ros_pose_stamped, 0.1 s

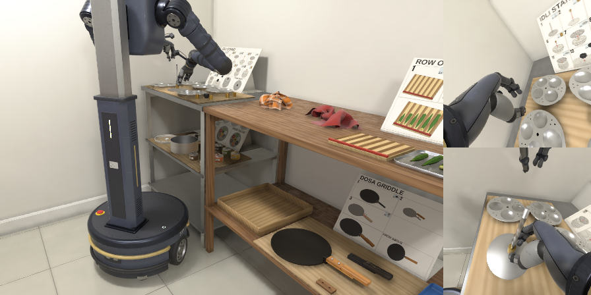R 498 -7 900, -18 35 -92, 87 49 2, 22, tips 15 28 124, 23 64 125, 6 65 125, -10 43 56, -22 42 51. L 619 104 1045, 30 -1 -95, -95 3 -30, 29, tips 15 -25 124, 24 -69 126, 6 -69 125, -10 -40 66, -21 -39 60. Base. Camera -1289 -903 1168, 90 30 -33, 33 -94 2
right_pose: {position: {x: 0.4976, y: -0.0067, z: 0.9001}, orientation: {x: -0.494, y: -0.846, z: -0.110, w: 0.169}}
right_gripper: {position: 0.0220}
right_thumb: {thumb_x: 0.0154, thumb_y: 0.0276, thumb_z: 0.1243}
right_index: {index_x: 0.0235, index_y: 0.0640, index_z: 0.1251}
right_middle: {middle_x: 0.0057, middle_y: 0.0654, middle_z: 0.1249}
right_ring: {ring_x: -0.0100, ring_y: 0.0430, ring_z: 0.0559}
right_little: {little_x: -0.0219, little_y: 0.0420, little_z: 0.0507}
left_pose: {position: {x: 0.6186, y: 0.1041, z: 1.0445}, orientation: {x: -0.687, y: 0.710, z: -0.111, w: 0.107}}
left_gripper: {position: 0.0286}
left_thumb: {thumb_x: 0.0150, thumb_y: -0.0250, thumb_z: 0.1245}
left_index: {index_x: 0.0235, index_y: -0.0686, index_z: 0.1256}
left_middle: {middle_x: 0.0060, middle_y: -0.0686, middle_z: 0.1253}
left_ring: {ring_x: -0.0099, ring_y: -0.0402, ring_z: 0.0657}
left_little: {little_x: -0.0214, little_y: -0.0390, little_z: 0.0599}
base: {forward: 0.0000, left: 0.0000, turn_left: 0.000}

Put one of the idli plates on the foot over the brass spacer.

right_pose: {position: {x: 0.5118, y: -0.0335, z: 0.9265}, orientation: {x: -0.464, y: -0.864, z: -0.092, w: 0.174}}
right_gripper: {position: 0.0284}
right_thumb: {thumb_x: 0.0155, thumb_y: 0.0255, thumb_z: 0.1243}
right_index: {index_x: 0.0234, index_y: 0.0683, index_z: 0.1251}
right_middle: {middle_x: 0.0057, middle_y: 0.0686, middle_z: 0.1249}
right_ring: {ring_x: -0.0100, ring_y: 0.0413, ring_z: 0.0617}
right_little: {little_x: -0.0214, little_y: 0.0403, little_z: 0.0555}
left_pose: {position: {x: 0.6187, y: 0.1039, z: 1.0446}, orientation: {x: -0.687, y: 0.710, z: -0.111, w: 0.107}}
left_gripper: {position: 0.0287}
left_thumb: {thumb_x: 0.0152, thumb_y: -0.0249, thumb_z: 0.1245}
left_index: {index_x: 0.0235, index_y: -0.0687, index_z: 0.1256}
left_middle: {middle_x: 0.0060, middle_y: -0.0687, middle_z: 0.1253}
left_ring: {ring_x: -0.0100, ring_y: -0.0402, ring_z: 0.0655}
left_little: {little_x: -0.0211, little_y: -0.0390, little_z: 0.0596}
